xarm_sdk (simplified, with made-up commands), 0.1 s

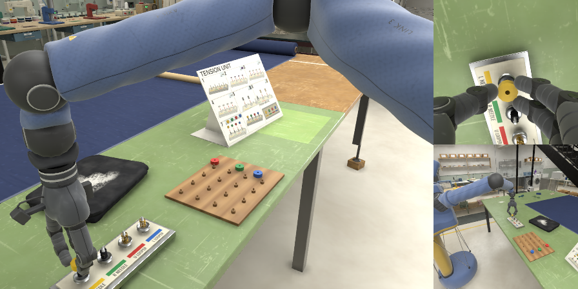R 789 -376 932, 0 0 -100, 89 -45 -1, 20, tips 0 -22 177, 15 20 178, -15 20 178. Base. Camera 358 16 1422, 31 -85 -43, -94 -35 0
arm.set_servo_cartesian([788.6, -376.2, 932.4, -179.7, 0.0, 63.3])
arm.set_gripper_position(109)
arm.move_thumb(0.0, -21.7, 176.6)
arm.move_index(15.2, 20.3, 177.9)
arm.move_middle(-15.2, 20.4, 177.7)
base.move(0.0, 0.0, 0.0)

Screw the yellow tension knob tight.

arm.set_servo_cartesian([788.5, -376.5, 936.7, -179.6, 0.0, 73.3])
arm.set_gripper_position(144)
arm.move_thumb(0.0, -24.7, 176.6)
arm.move_index(15.2, 23.7, 177.9)
arm.move_middle(-15.2, 23.8, 177.7)
